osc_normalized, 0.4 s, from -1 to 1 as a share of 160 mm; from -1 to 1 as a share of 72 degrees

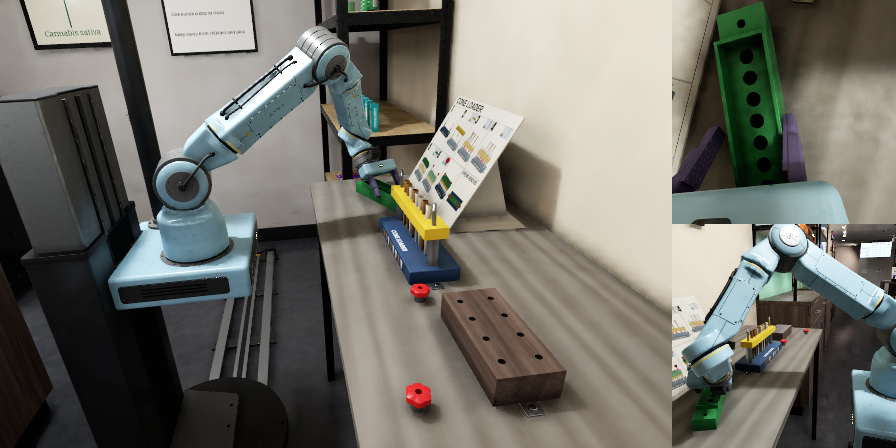R 537 185 33, 24 -58 -78, -93 -37 -1, 68. Base. Camera 295 -897 428, 10 91 -40, 99 -12 -4

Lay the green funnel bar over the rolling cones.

[0.000, 0.000, -0.002, 0.000, 0.000, 0.000, 0.22, 0.000, 0.000, 0.000]
